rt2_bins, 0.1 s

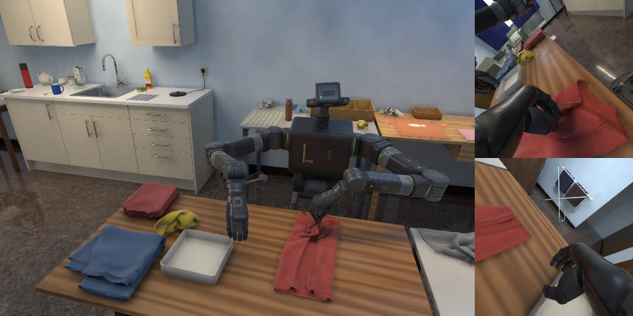R 645 -229 132, 0 0 -100, 93 36 0, 40, tips 15 19 124, 21 74 125, 4 75 125, -13 76 122, -28 77 109. L 400 36 77, 0 0 -100, -1 100 0, 0, tips 15 -46 122, 22 -57 125, 4 -56 125, -13 -52 122, -28 -54 109. Base. Camera 1511 19 843, -87 -26 -42, -28 96 -2

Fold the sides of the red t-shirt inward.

0 128 128 128 128 128 128 146 128 128 128 128 128 128 128 128 128 128 128 128 128 128 128 128 122 134 128 128 128 254 128 128 128 128 128 128 128 128 128 128 128 128 128 128 128 128 128 128
